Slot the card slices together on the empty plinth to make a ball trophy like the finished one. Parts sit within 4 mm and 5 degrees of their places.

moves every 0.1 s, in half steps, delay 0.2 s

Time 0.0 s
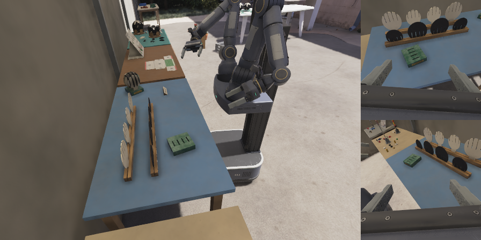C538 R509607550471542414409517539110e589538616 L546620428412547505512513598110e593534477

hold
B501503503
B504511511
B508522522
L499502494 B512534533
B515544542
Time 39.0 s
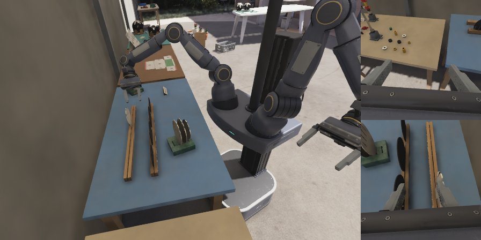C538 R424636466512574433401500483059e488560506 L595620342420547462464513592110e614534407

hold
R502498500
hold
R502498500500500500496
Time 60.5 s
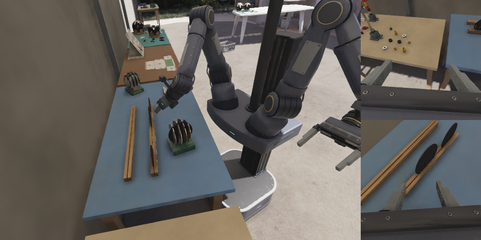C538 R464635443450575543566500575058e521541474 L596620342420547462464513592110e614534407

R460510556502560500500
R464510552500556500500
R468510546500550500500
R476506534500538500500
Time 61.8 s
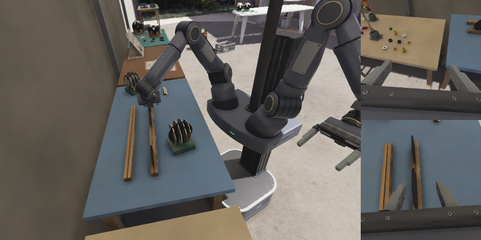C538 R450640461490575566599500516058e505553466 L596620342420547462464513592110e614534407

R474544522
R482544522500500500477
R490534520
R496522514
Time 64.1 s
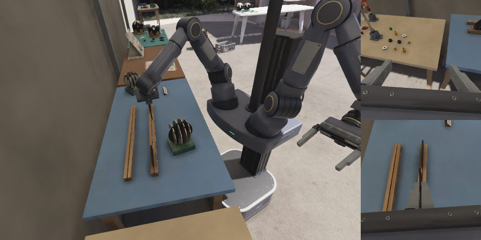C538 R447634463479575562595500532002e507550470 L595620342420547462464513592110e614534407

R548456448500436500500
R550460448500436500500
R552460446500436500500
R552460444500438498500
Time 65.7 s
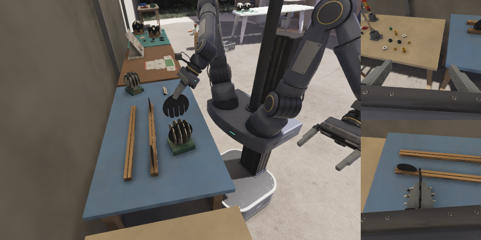C538 R486609422438575477465499594002e532535507 L596620342420547462464513592110e614534407

R500500502
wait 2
R500506502
R500512502
R500522502
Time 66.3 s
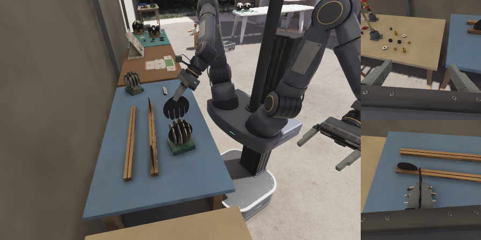C538 R485611422438575476464500593002e532535507 L596620342420547462464513592110e614534407

R500532500
R502542500
R502546502
R502550502
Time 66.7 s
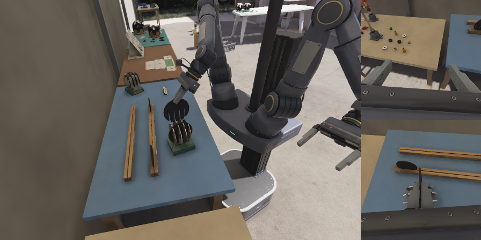C538 R485615422438575476465500593002e532535505 L596620342420547462464513592110e614534407

R500554502
R500556502
R500554502e498502458
R500552502
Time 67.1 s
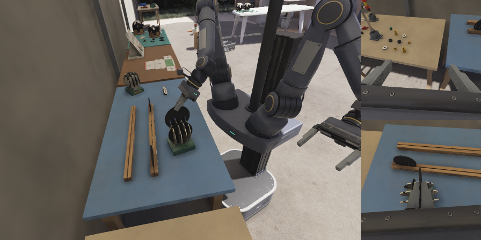C538 R486625422438575476464500593002e530535498 L596620342420547462464513592110e614534407

R500546502
R500534502
R500522502
R500510502
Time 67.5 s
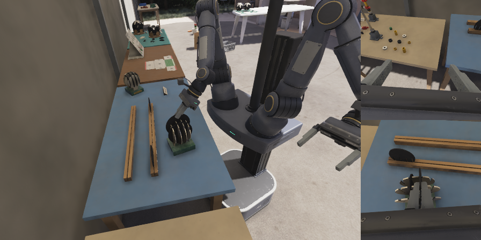C538 R485636422438575476464500593002e529536490 L596620342420547462464513592110e614534407

hold
hold
hold
R500498502500500500511
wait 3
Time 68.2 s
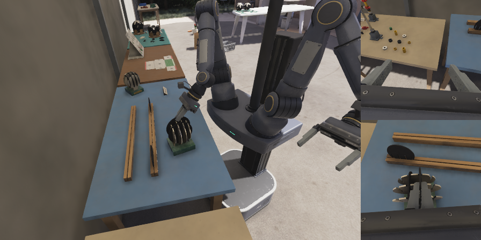C538 R486639422438575476464500593002e529536487 L596620342420547462464513592110e614534407

hold
hold
R500496500
R500490500
R500480502
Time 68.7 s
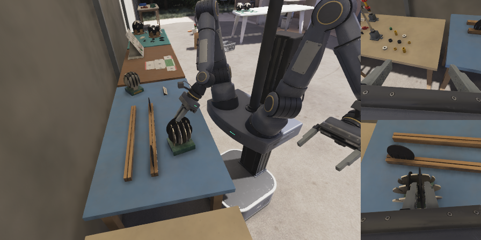C538 R485639422438575476464500593013e529536487 L596620342420547462464513592110e614534407

R502468502
R500466504
R496476510
R494492512
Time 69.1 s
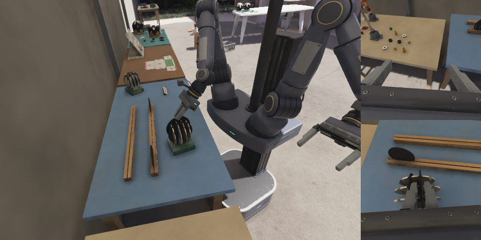C538 R485635422438575476464500593013e529535491 L596620342420547462464513592110e614534407

R494508512
R496518508
R500524504
R502526502502500500500
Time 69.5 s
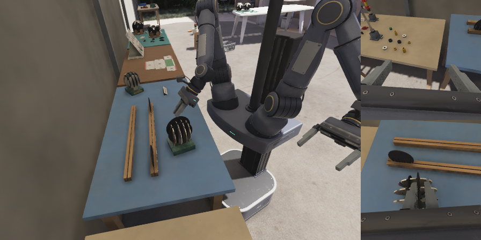C538 R485633424438575476464500593013e530535494 L596620342420547462464513592110e614534407

R500524502
R500514502
R500506502
hold
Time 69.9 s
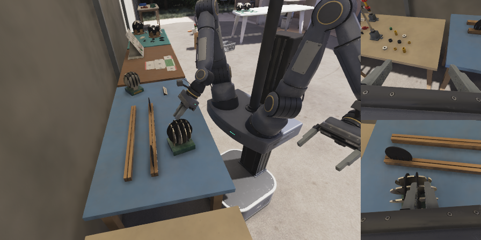C538 R484638424438575477464500593013e529536490 L596620342420547462464513592110e614534407

hold
R500492502
R498478502500498500505
R492454494498490502500
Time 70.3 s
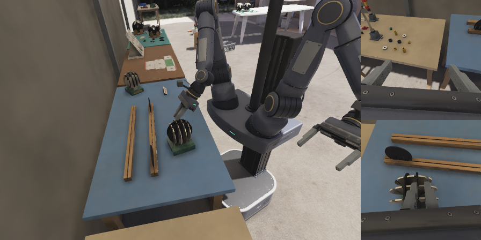C538 R484638424438575477464500593013e528536490 L596620342420547462464513592110e614534407

R486442486498480504519
R476456474496466506500
R468480464494454510532
R464504460492448510500
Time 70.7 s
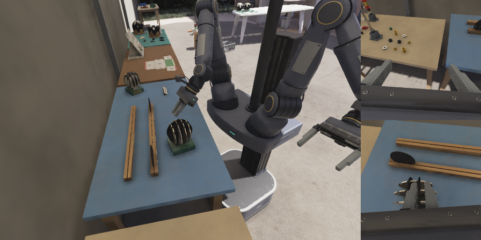C538 R483630423439574472458500591013e529535497 L596620342420547462464513592110e614534407

R464516460492446508511
R468524462494446504500
R472528466498448502500
R470530466500446500505
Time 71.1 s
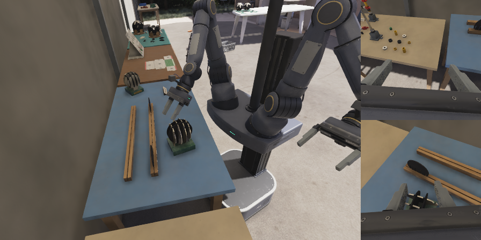C538 R476629414449568448429500570053e526536499 L596620342420547462464513592110e614534407

R468530466502444498500
R468530464504440498500
R468530462506440498500
R470530468506444498500
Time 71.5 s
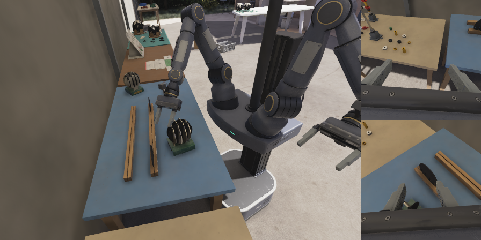C538 R469636407472569433408500538058e510543499 L596620342420547462464513592110e614534407

R472528472508448500500
R480522480506460500503
R488514486504472500500
R494506494502486500500
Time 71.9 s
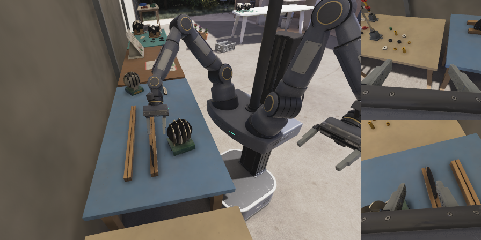C538 R462642400501572431400500498058e497552492 L595620342420547462464513592110e614534407

hold
R502498500500498500500
hold
hold
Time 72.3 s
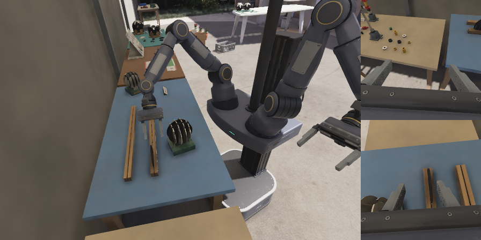C538 R460644398510574433401500485061e493555488 L596620342420547462464513592110e614534407

hold
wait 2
R498504498500502500495
R492512492500502500480
R486526484
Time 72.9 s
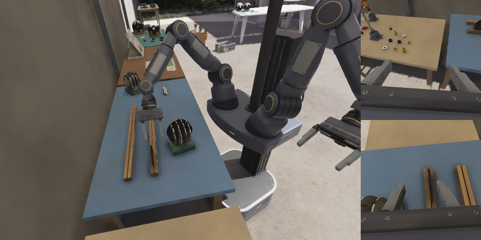C538 R460644398511574433401500484061e493556488 L596620342420547462464513592110e614534407

R480536476500500502463
R482544472
R488544472500500500482
R496534480
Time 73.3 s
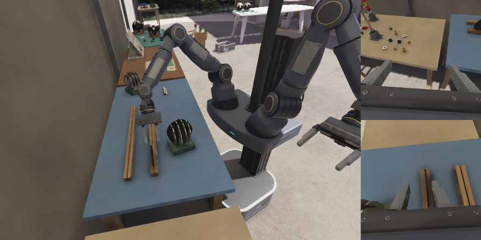C538 R457650394510574433401500485035e490560484 L596620342420547462464513592110e614534407

R500520488
R502508496
hold
hold
